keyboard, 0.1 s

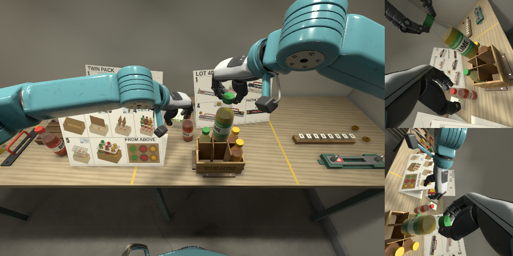R 96 250 340, 19 93 31, -77 -6 64, 23, tips 16 27 124, 24 66 126, 6 64 125. L -49 363 374, -15 95 26, -77 5 -63, 42, tips 15 -18 124, 24 -75 125, 7 -76 125. Base. Head 0 48. Camera 650, 0 74 67, 100 0 0

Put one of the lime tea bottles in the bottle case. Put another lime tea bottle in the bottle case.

R> a8 f15 w2 x15 L> a19 r10 s8
